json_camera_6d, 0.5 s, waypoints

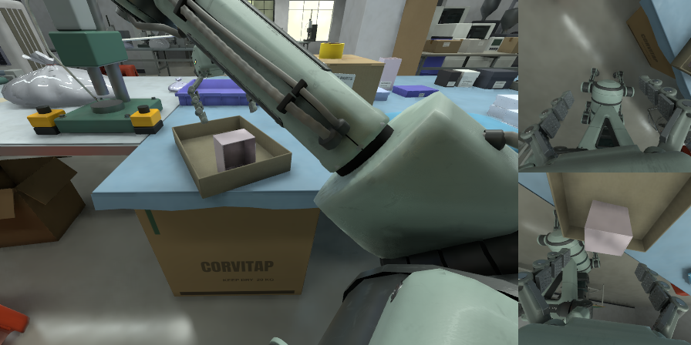R -69 -135 510, 28 95 15, 87 -32 38, 116. L -333 -30 164, 0 83 56, 42 -51 75, 116. Camera 338, 0 -83 -56
{"right": {"position": [-0.069, -0.135, 0.510], "rotation": [-0.405, -0.023, 0.914, 0.870, -0.317, 0.378], "gripper": 0.116}, "left": {"position": [-0.333, -0.030, 0.164], "rotation": [-0.906, -0.239, 0.350, 0.424, -0.511, 0.748], "gripper": 0.116}}

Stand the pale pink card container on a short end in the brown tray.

{"right": {"position": [-0.069, -0.183, 0.477], "rotation": [-0.456, -0.251, 0.854, 0.876, -0.296, 0.381], "gripper": 0.116}, "left": {"position": [-0.333, -0.030, 0.164], "rotation": [-0.902, -0.244, 0.356, 0.432, -0.510, 0.744], "gripper": 0.116}}
